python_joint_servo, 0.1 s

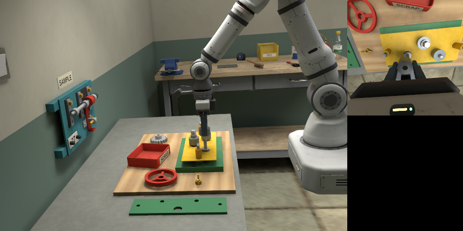R joints 4 17 124 0 39 -5, 474 -27 144, 0 0 -100, 2 -100 0, 40. Torso joints 509. Base. Camera 389 1242 589, 15 -95 -29, -99 -13 -8
arm.servo_j([0.064, 0.296, 2.165, 0.000, 0.680, -0.087])
arm.gripper.move(0.040)
torso.move(0.509)
base.move(0.000, 0.000, 0.000)

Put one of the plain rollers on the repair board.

arm.servo_j([-0.037, 0.275, 2.187, 0.002, 0.681, 0.011])
arm.gripper.move(0.000)
